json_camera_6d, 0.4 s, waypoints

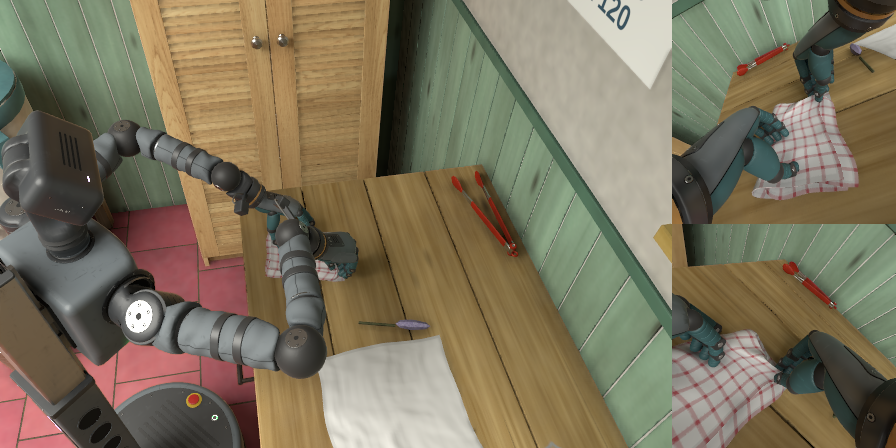R -1 88 1251, -3 58 81, 90 -34 28, 0, tips 15 38 125, 21 53 126, 4 54 127, -12 47 122, -27 49 110. L -100 40 1305, 16 82 55, -96 25 -10, 44, tips 15 -18 125, 21 -76 126, 4 -77 125, -13 -77 121, -28 -79 109. Camera 1879, 0 -66 -75
{"right": {"position": [-0.001, 0.088, 1.251], "rotation": [-0.439, -0.737, 0.514, 0.898, -0.343, 0.276], "gripper": 0.000, "thumb": [0.015, 0.038, 0.125], "index": [0.021, 0.053, 0.126], "middle": [0.004, 0.054, 0.127], "ring": [-0.012, 0.047, 0.122], "little": [-0.027, 0.049, 0.110]}, "left": {"position": [-0.100, 0.040, 1.305], "rotation": [0.217, 0.519, -0.827, -0.964, 0.250, -0.097], "gripper": 0.044, "thumb": [0.015, -0.018, 0.125], "index": [0.021, -0.076, 0.126], "middle": [0.004, -0.077, 0.125], "ring": [-0.013, -0.077, 0.121], "little": [-0.028, -0.079, 0.109]}}

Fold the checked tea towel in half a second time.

{"right": {"position": [0.002, 0.097, 1.252], "rotation": [-0.373, -0.727, 0.576, 0.928, -0.281, 0.245], "gripper": 0.000, "thumb": [0.017, 0.065, 0.115], "index": [0.020, 0.038, 0.120], "middle": [0.005, 0.044, 0.122], "ring": [-0.012, 0.048, 0.122], "little": [-0.028, 0.050, 0.110]}, "left": {"position": [-0.101, 0.041, 1.307], "rotation": [0.218, 0.520, -0.826, -0.963, 0.250, -0.097], "gripper": 0.043, "thumb": [0.014, -0.018, 0.124], "index": [0.021, -0.076, 0.126], "middle": [0.004, -0.077, 0.125], "ring": [-0.013, -0.077, 0.122], "little": [-0.028, -0.079, 0.109]}}
